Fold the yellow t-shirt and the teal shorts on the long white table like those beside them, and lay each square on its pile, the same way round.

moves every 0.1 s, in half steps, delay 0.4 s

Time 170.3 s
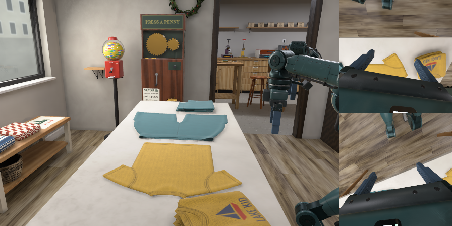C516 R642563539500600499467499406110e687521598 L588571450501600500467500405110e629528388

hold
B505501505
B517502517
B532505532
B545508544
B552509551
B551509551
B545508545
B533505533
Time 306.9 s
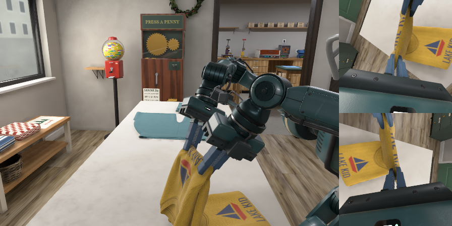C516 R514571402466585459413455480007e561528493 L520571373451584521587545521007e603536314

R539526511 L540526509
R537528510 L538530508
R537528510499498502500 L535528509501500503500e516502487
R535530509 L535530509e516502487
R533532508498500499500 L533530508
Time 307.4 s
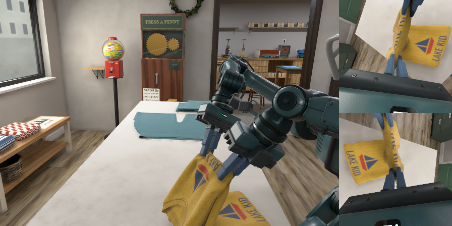C516 R524575404465584458414454480007e563526499 L531575376450583522586547520007e608538308

R529532507498500499500 L529532507
R527532508 L528532506502502501500
R525532507 L526534506
R525534507498498499500 L524534505
R523534507 L522532504
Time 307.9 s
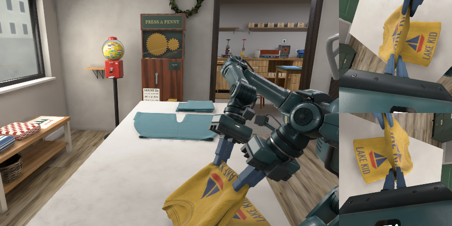C516 R534583406465583456414453480007e565527504 L540583378449583523586547520007e612539304

R521530506e500502500 L521530506502500501500
R518528503 L519528505503500499500
R518528503499500497500 L518528505
R516526504 L514526503503502499500
R513524505 L514524503
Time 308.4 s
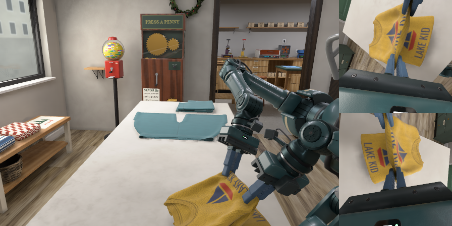C516 R541593408466582455414453480007e564530506 L548593380449582524586547520007e614543302

R511520504500498500500 L512522502e503502497
R509518504498498499500 L510518502501500498500e500502500
R506512502 L506510502e501502496
hold
L500500500
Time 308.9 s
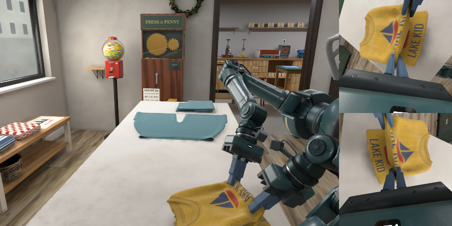C516 R546600409467583455413454480007e563532506 L552601381450582526586546521007e615547300

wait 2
R501500498 L503502499
R504504500 L504504500
R506506500 L509506499
R508508501 L511508500
R509508499500500500500 L513508501
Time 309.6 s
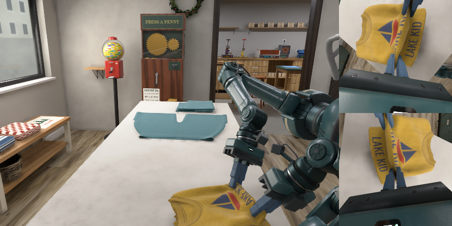C516 R547603410467582454413454480007e562533506 L553602381451583527587545521007e615547300

R511508500 L513508501
R511508500501500498500 L513508501
R508508501 L513508501501500498500
R506506500501500498500 L511508500
R506506500 L508506501
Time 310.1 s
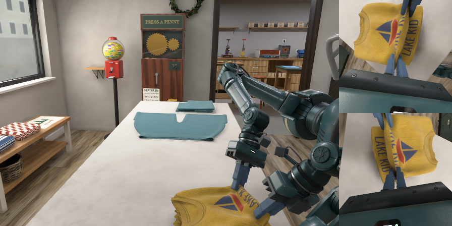C516 R548604409468582454413454480007e562534506 L556604381451583527587545521007e615548300

L504504500
R502502501
hold
hold
hold
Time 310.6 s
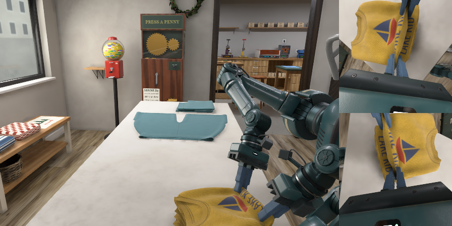C516 R551606409469583454413456480007e561535505 L559606382451583527587545521007e616549299

hold
L502500501
R502500501500500500506 L502500501501500498506
L502500501
L500500500500500500500
hold
R500498500500500500507 L502500501500500500507
R502500501
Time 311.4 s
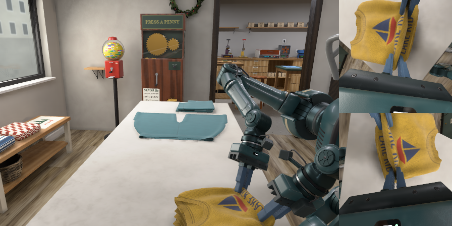C516 R551606410469583454413456479013e561535505 L559606381452583527587544521013e616549299

R502500501500500500504 L502500501500500500504
R504500501501500498500 L502498501
R504498500501500498504 L504498500501500498504
R504496500501500498500 L504498500
R506496502501500496500 L506496502501500496500
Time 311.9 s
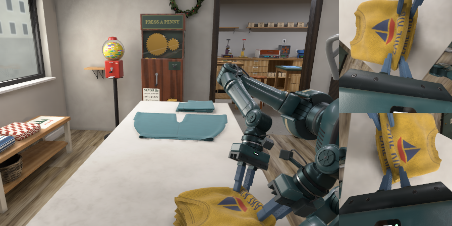C516 R551606410469583454413456479020e561535505 L559606382452583527587544521020e616549299

R506496502503500493500 L506496502501500492500
R507494503502500490500e506490500 L507494503502500488500
R510492502502500488500 L510492502502500488500
R512490502503500486500 L512488502502500488500
R512488502503500486500 L512488502503500486500
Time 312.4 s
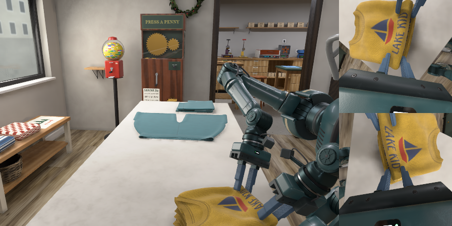C516 R553606410471584455412458479029e562534505 L560606382453584528588542521029e617549299

R514486503503500486500 L514488503503500486500
R516484504503500486500 L518484505503500486500
R516480504503500486500 L518480505503500486500
R514478503505500487500 L514478503503500486500
R510476502505500487500 L509474504503500486500e501484503
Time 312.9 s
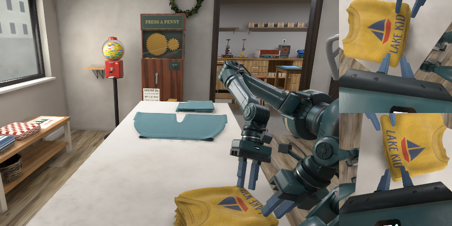C516 R556603411482588457407470478029e563532506 L563603382464589530593530522029e617547299

R506472502503500486500 L506472502503500486500e500482504
R500468504502500488500 L502470501504500489500
R499468504502500490500 L501468498504500491500
R499464502502500490500 L500464496502500490500
R499460502504500491500e505488498 L500460496502500490500
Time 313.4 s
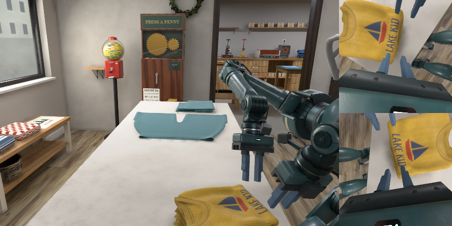C516 R559597411493592460404483477029e564531506 L567597383476591532596517523029e617544300

R497464501504500491500e505486498 L500464496502500490500
R500480500 L501480498
L500494500
hold
hold
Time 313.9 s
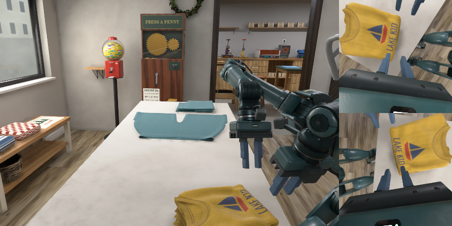C516 R559587412502593462403493477029e565530507 L567587383485592535597507523029e617541301

B500499500
B500497500
B500493499
B499488499
B499484499
R499500502 B499480499
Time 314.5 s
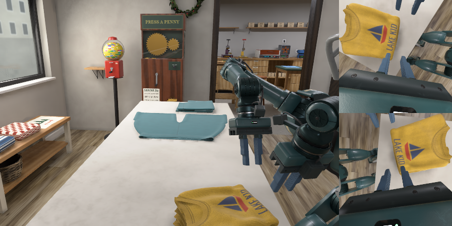C516 R559585412504593463403495477029e565529507 L567585383486593535597505523029e617540301

B499476499
B499473499
B499470498
B498468498
B498466498
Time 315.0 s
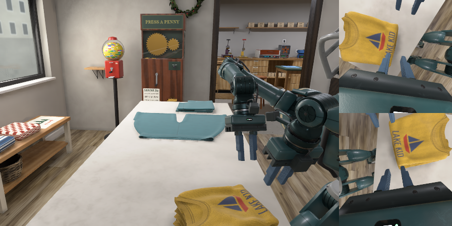C516 R557585421504593463403495477029e564529514 L566585391486593535597505523029e615540308

B498464498
B498463498
B498462498
L500500500 B498462497
B499463497
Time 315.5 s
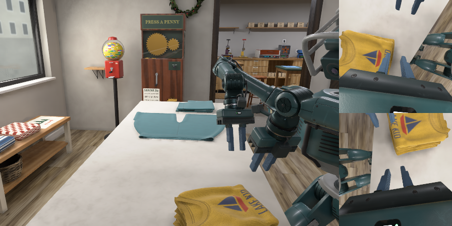C516 R554585436504593463403495478029e561529531 L562585406487593535597505522029e611540325

B499465498
B498466499
B498468498
B499471498
B499474498
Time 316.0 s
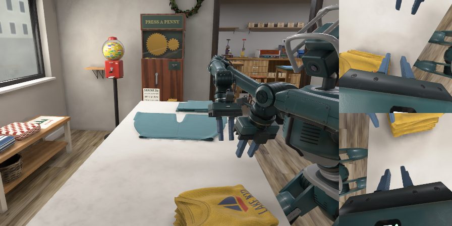C516 R550585460503593462402495479029e558529552 L558585430487593535598506521029e606540345

B499477499
B499480499
B499484499
B499489499
B500494500
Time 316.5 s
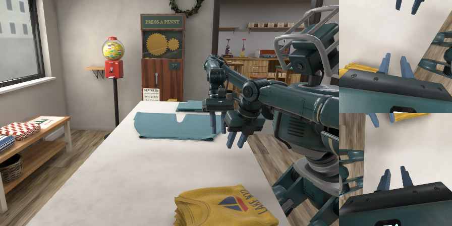C516 R547585476503593462402495480029e556529569 L555586446487593535598505521029e602540362

hold
B500499500
hold
B500497500
B500496500
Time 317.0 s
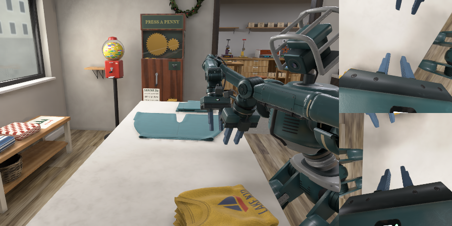C516 R546585483503593462402495480029e555529577 L554585453487593535598506521029e601540370

B500495500
B500495499
B499494499
B499494500
B500493500
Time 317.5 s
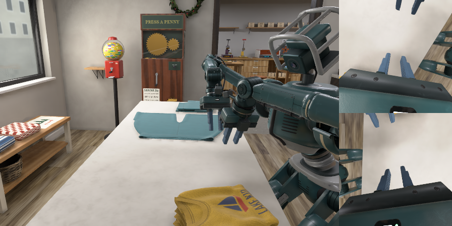C516 R546585484503593462402495480029e555529578 L553585454487593535598505521029e601540371

B500492499
B500491499
B499491500
B499490500
B500490499
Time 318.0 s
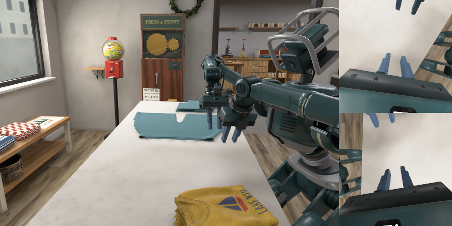C516 R545585487503593462402495480029e554529582 L553585457487593535598505520029e600540374

B500490499
B500490499
B499489500
B499489500
B499489499
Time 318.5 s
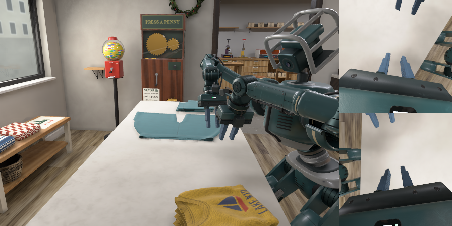C516 R544585493503593462402495480029e554529587 L552585463487593535598506520029e599540379

B500490499
B500490499
B500490500
B499490500
B499490499
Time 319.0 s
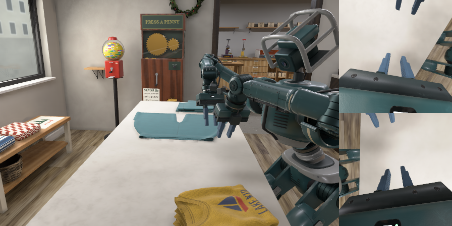C516 R544585499503593462402495481029e553529593 L551585469488593535598505520029e598540385

B500491499
B500492500
B500492500
B499493499
B499494499
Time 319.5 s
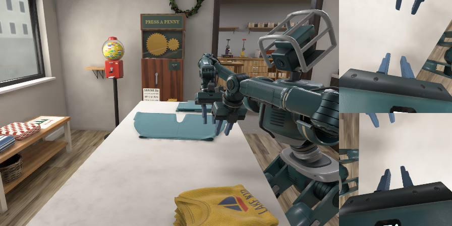C516 R543585504502593462402495481029e552529598 L550585474488593535598505520029e596540391

B500495500
B500495500
B500496500
B500497500
hold
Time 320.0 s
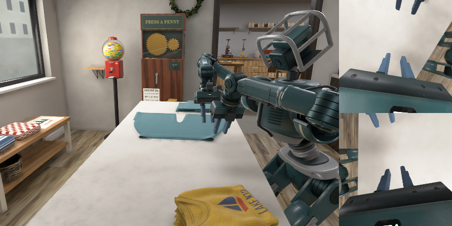C516 R542585508502593462402495481029e552529603 L549585478488593535598506520029e596540395

B500499500
hold
hold
hold
hold
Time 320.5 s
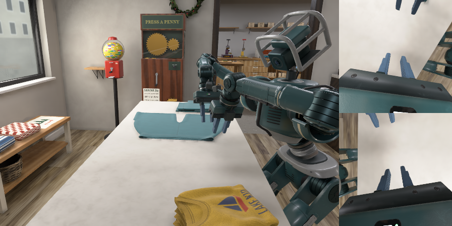C516 R542585510502593462402495481029e551529604 L549585480488593535598505520029e595540397

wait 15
B499498499
B497495498
B494491496
B491487495
B489483494
B487480492
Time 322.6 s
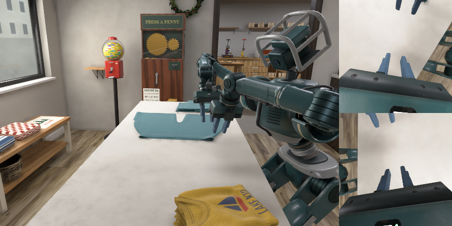C516 R542585511502593462402495481029e552529605 L549586480488593536598505519029e595540397

B485477490
B483474489
B482471489
B480469488
B478467487
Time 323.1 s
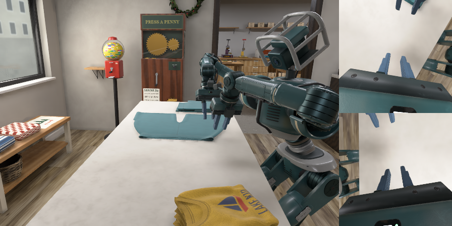C516 R545585522502593462402495483029e557529615 L552586492489593536598505517029e596540406

B477466486
B476464485
B476463485
B475462485
B475462485
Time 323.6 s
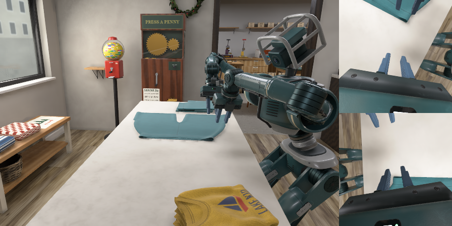C516 R553585545500593462401495488029e568529636 L558585514490593536599505512029e598540426

B475462484
B475462485
B476463485
B477465486
B478466486
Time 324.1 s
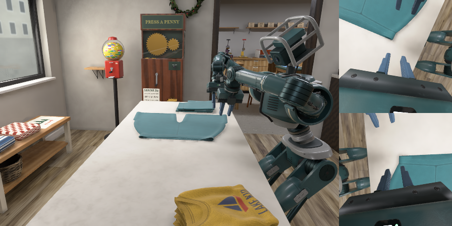C516 R565585573498593462400495494029e585529662 L568585542492593537600505507029e602540451

B479468487
B480470488
B482473489
B484475490
B486478491
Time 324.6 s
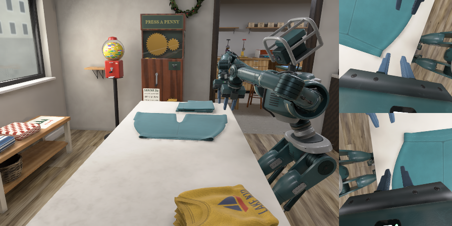C516 R577585598495593463400495499029e602529687 L578585567494593537600505501029e608540475

B488482493
B490485494
B493489495
B495492497
hold
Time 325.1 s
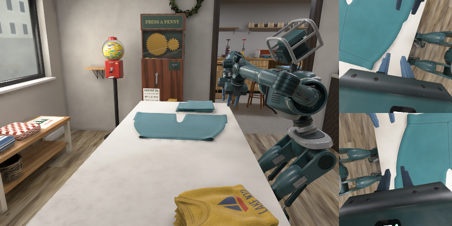C516 R586585616494593463400495503029e615529704 L586585585496593537600506497029e612540492

hold
hold
hold
hold
R495512518503500499500 L484512498498500499500
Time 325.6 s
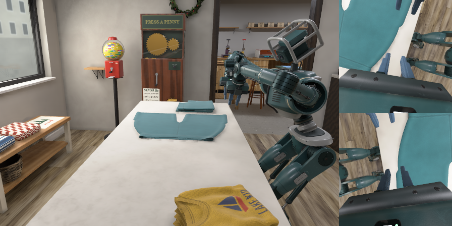C516 R589585621493593463400495504029e621529711 L589585590496593537600506496029e615540498

R489526534504502500500 L465526497496502499500
R485538546505502498500 L454538497492502499500
R485542550508502497500 L450542496492502499500
R486546554510502497500 L446546494492502499500
R483548556510504497500 L445548494490502498500
